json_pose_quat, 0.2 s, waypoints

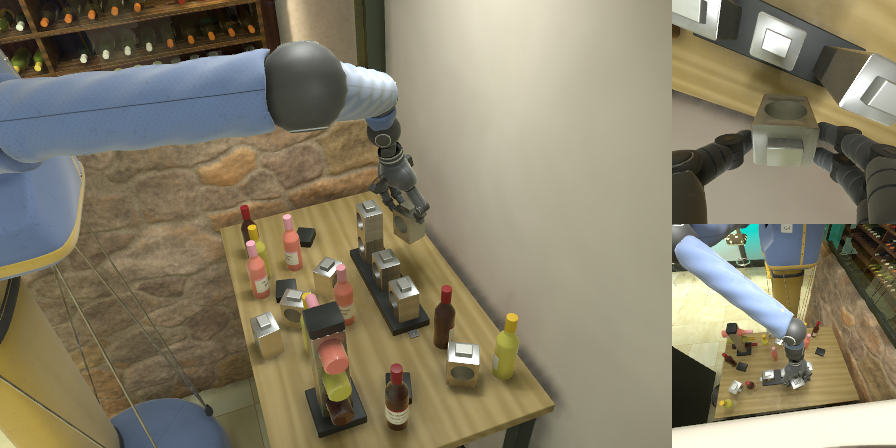R 917 -91 212, 26 7 -96, -30 95 -1, 62, tips 0 -42 176, 15 42 178, -15 42 178. Base. Camera 465 -1070 1010, 20 77 -61, 95 -31 -8
{"arm": {"position": [0.917, -0.091, 0.212], "rotation": [0.135, -0.150, 0.979, 0.015], "gripper": 0.062, "thumb": [0.000, -0.042, 0.176], "index": [0.015, 0.042, 0.178], "middle": [-0.015, 0.042, 0.178]}, "base": [0.000, 0.000, 0.000]}

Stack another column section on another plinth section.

{"arm": {"position": [0.898, -0.139, 0.224], "rotation": [0.130, -0.131, 0.983, 0.010], "gripper": 0.047, "thumb": [0.000, -0.021, 0.171], "index": [0.015, 0.025, 0.175], "middle": [-0.015, 0.025, 0.175]}}
